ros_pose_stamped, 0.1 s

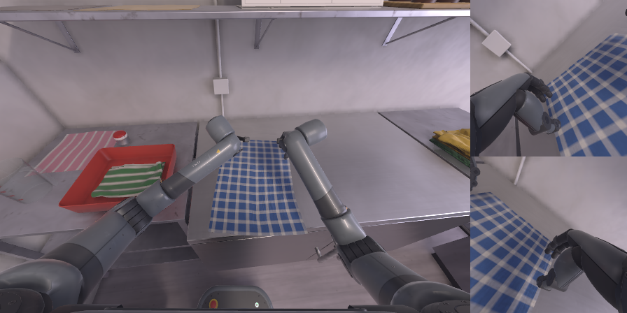R 637 -220 72, 5 0 -100, 100 -3 5, 51, tips 17 13 124, 27 80 125, 6 81 125, -16 80 121. L 658 27 71, 7 1 -100, -99 8 -7, 50, tips 17 -13 124, 27 -80 125, 6 -80 125, -16 -80 121. Base. Head 0 46. Camera 131 0 557, 70 0 -72, 0 -100 0
right_pose: {position: {x: 0.6375, y: -0.2200, z: 0.0723}, orientation: {x: 0.716, y: 0.697, z: 0.020, w: 0.019}}
right_gripper: {position: 0.0510}
right_thumb: {thumb_x: 0.0165, thumb_y: 0.0131, thumb_z: 0.1236}
right_index: {index_x: 0.0266, index_y: 0.0805, index_z: 0.1250}
right_middle: {middle_x: 0.0056, middle_y: 0.0806, middle_z: 0.1248}
right_ring: {ring_x: -0.0156, ring_y: 0.0802, ring_z: 0.1213}
left_pose: {position: {x: 0.6581, y: 0.0273, z: 0.0714}, orientation: {x: -0.679, y: 0.733, z: -0.020, w: 0.027}}
left_gripper: {position: 0.0503}
left_thumb: {thumb_x: 0.0170, thumb_y: -0.0133, thumb_z: 0.1235}
left_index: {index_x: 0.0266, index_y: -0.0801, index_z: 0.1246}
left_middle: {middle_x: 0.0056, middle_y: -0.0801, middle_z: 0.1245}
left_ring: {ring_x: -0.0156, ring_y: -0.0804, ring_z: 0.1210}
base: {forward: 0.0000, left: 0.0000, turn_left: 0.000}
head: {pan: 0.002, tilt: 0.800}

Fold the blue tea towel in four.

right_pose: {position: {x: 0.6609, y: -0.2247, z: 0.0680}, orientation: {x: 0.720, y: 0.694, z: 0.016, w: 0.016}}
right_gripper: {position: 0.0506}
right_thumb: {thumb_x: 0.0165, thumb_y: 0.0129, thumb_z: 0.1236}
right_index: {index_x: 0.0268, index_y: 0.0810, index_z: 0.1250}
right_middle: {middle_x: 0.0056, middle_y: 0.0812, middle_z: 0.1248}
right_ring: {ring_x: -0.0157, ring_y: 0.0806, ring_z: 0.1213}
left_pose: {position: {x: 0.6835, y: 0.0272, z: 0.0674}, orientation: {x: -0.679, y: 0.734, z: -0.017, w: 0.023}}
left_gripper: {position: 0.0501}
left_thumb: {thumb_x: 0.0170, thumb_y: -0.0136, thumb_z: 0.1235}
left_index: {index_x: 0.0267, index_y: -0.0796, index_z: 0.1246}
left_middle: {middle_x: 0.0056, middle_y: -0.0799, middle_z: 0.1245}
left_ring: {ring_x: -0.0157, ring_y: -0.0802, ring_z: 0.1210}
base: {forward: 0.0001, left: 0.0000, turn_left: 0.000}
head: {pan: 0.005, tilt: 0.799}
